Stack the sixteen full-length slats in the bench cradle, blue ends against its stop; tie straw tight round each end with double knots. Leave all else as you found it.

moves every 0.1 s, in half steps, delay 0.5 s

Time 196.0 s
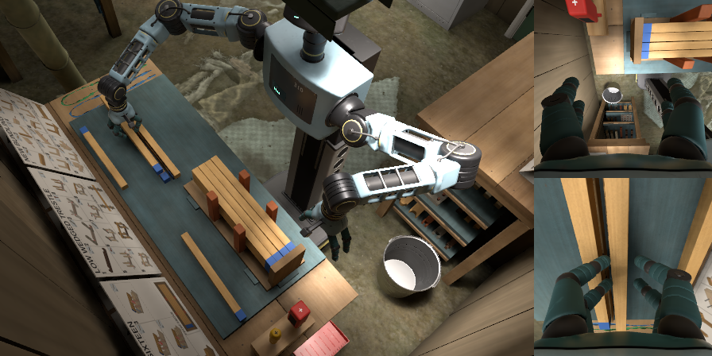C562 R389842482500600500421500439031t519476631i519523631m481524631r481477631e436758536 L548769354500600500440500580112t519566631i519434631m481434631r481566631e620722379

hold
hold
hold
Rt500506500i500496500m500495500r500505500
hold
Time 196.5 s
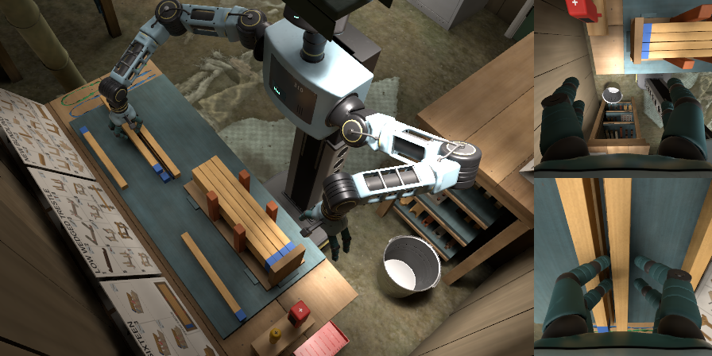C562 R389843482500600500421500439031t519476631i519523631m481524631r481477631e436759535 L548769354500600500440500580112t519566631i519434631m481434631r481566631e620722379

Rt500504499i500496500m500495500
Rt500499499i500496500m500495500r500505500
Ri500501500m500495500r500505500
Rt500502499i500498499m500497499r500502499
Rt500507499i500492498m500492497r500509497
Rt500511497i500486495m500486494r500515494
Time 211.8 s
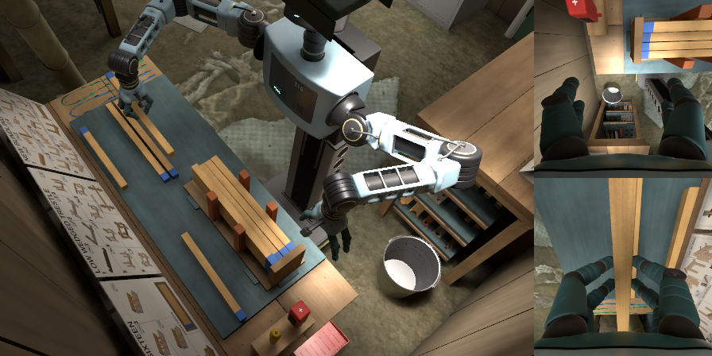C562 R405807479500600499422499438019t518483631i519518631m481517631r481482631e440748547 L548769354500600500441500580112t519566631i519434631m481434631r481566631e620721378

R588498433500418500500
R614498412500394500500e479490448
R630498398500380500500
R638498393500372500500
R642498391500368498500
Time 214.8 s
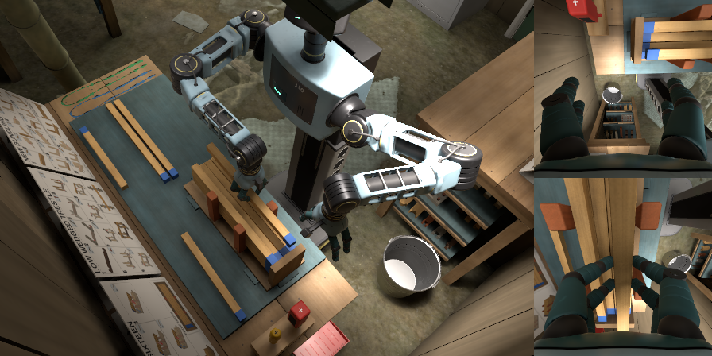C562 R500804402500600500578500563019t518483631i519518631m481517631r481482631e454746464 L548769353500600500441500580112t519566631i519434631m481434631r481566631e620722378

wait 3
R505518510500498500500
R507538513
R507564513
R505574510
R509564505
R512542503
R512522503
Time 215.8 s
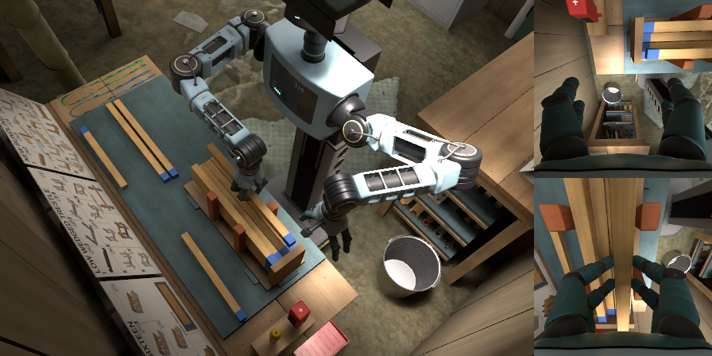C562 R500805402500600500578500563019t518483631i519518631m481517631r481482631e454747464 L548769353500600500441500580112t519566631i519434631m481434631r481566631e620722378

hold
R502504504
hold
R500500504
hold
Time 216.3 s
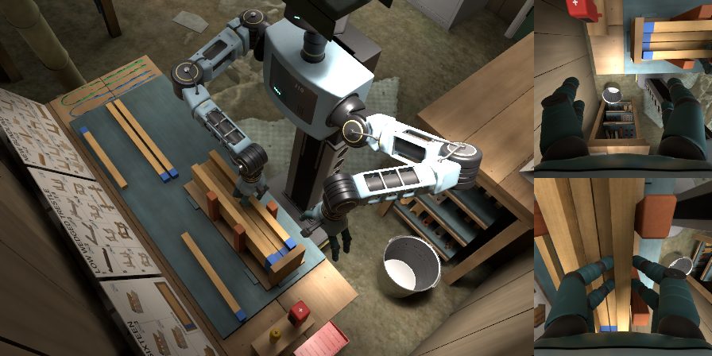C562 R501817403500600500577500563019t518483631i519518631m481517631r481482631e454753463 L548769353500600500441500580112t519566631i519434631m481434631r481566631e620722378

hold
Rt500505498i500491497m500491497r500508497
Rt500501500i500501500m500501500r500501500
Rt500498500i500502500m500502500r500498500
Rt500497500i500504500m500504500r500497500
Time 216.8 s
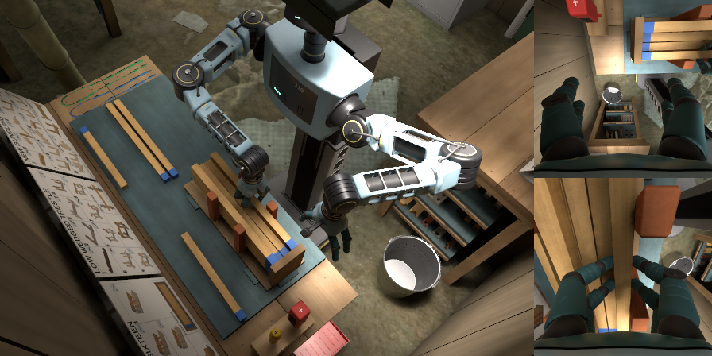C562 R502818403500600500578500563020t518482631i519518631m481518631r481482631e455754463 L548769353500600500441500580112t519566631i519434631m481434631r481566631e620722378

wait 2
Rt500499500
hold
R500496502
R500490504
R500472504r500499500
R498448504
R491430509e490464505
R478422518e482458516 Le500498500
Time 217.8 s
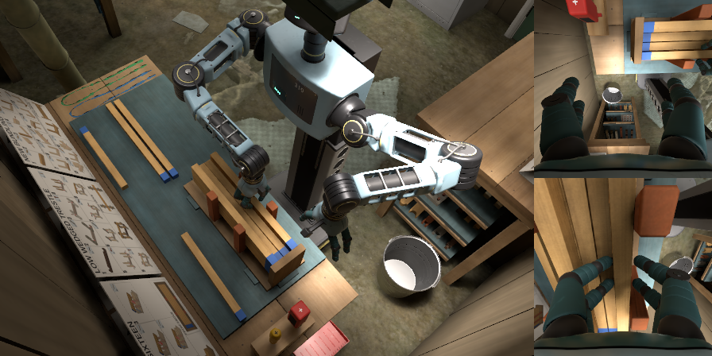C562 R502818403500600500578500563027t518479631i519522631m481521631r481479631e455754463 L548769353500600500441500580112t519566631i519434631m481434631r481566631e620722378

R452434537
R420454559
R391474576
R372490590
R365496598e429498626
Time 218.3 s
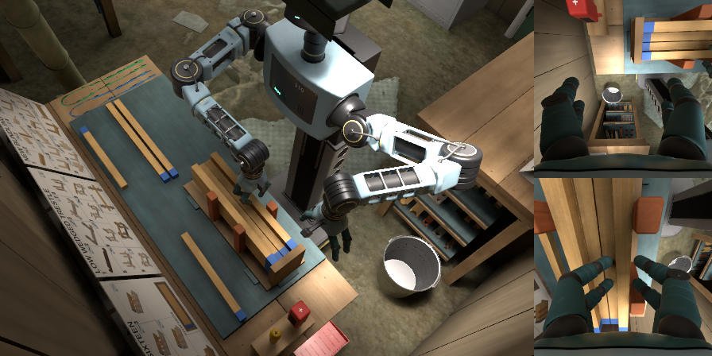C562 R501810404500600500578500563027t518479631i519522631m481522631r481478631e454751463 L548769353500600500441500580112t519566631i519434631m481434631r481566631e620722378

R362500601e438494637
R362500601502500502500
R360500601
R358500603
R358504603
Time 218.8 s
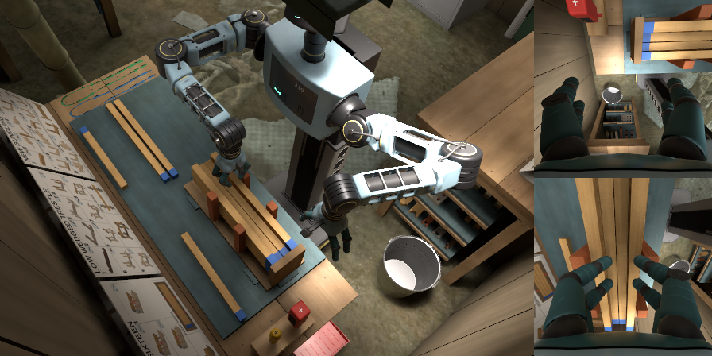C562 R480803418501600499578500563027t518479631i519522631m481522631r481478631e439746483 L548769354500600500441500580112t519566631i519434631m481434631r481566631e620721379

R358516603
R358536603
R358564603e513518603
R358592601
R358612603
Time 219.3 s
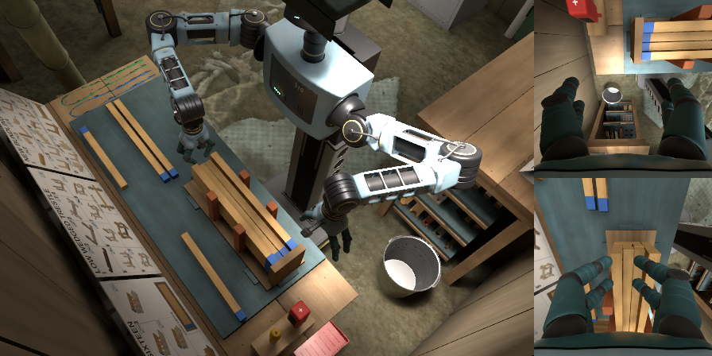C562 R455803435500600499578500563027t518479631i519522631m481522631r481478631e432746506 L548769353500600500440500580112t519566631i519434631m481434631r481566631e620722379

R358624603
R360626603
R366624600
R382608588500502504500
R409586572
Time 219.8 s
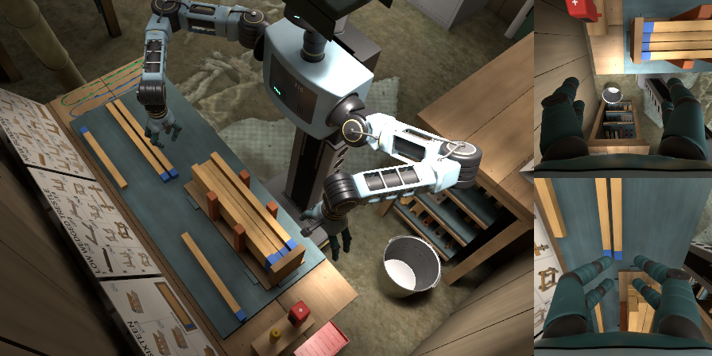C562 R427813454501600499578500563027t518478631i519522631m481522631r481478631e433749529 L548769354500600500440500580112t519566631i519434631m481434631r481566631e620722379

R439558549
R467532528
hold
hold
hold
